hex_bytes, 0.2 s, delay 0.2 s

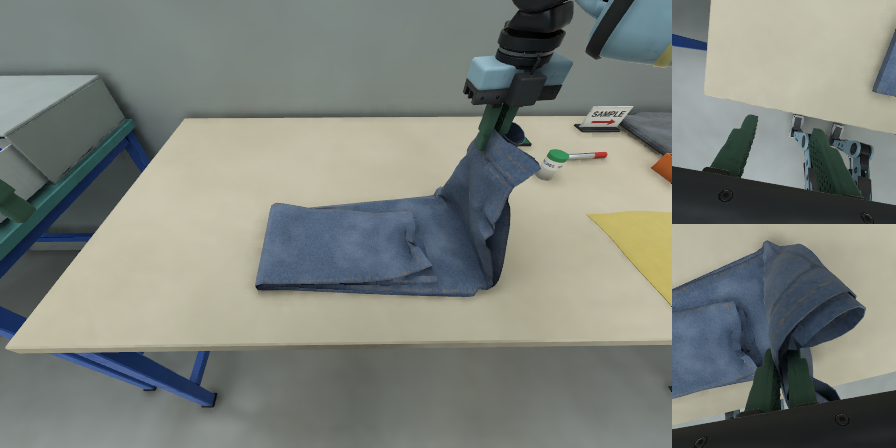R 253 233 394, 7 100 0, 100 -7 0, 9. L -365 194 196, 0 100 9, 100 0 0, 50. Base. Head 0 48. Camera 458, 0 74 67, 100 0 0

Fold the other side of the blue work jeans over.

7F5808807800800800F398008008008008008008A88009BB7FF800800
